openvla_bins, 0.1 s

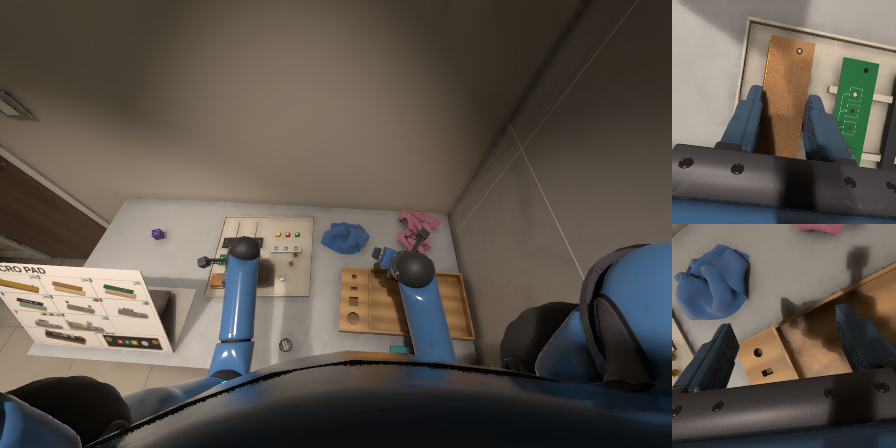R 163 103 739, 2 4 100, 92 39 -3, 94. L -348 175 827, -49 47 73, 0 -84 54, 41. Base. Camera 840, 0 -54 -84

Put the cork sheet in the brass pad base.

128 128 128 128 128 128 255 128 129 129 128 128 128 84 128 128 128
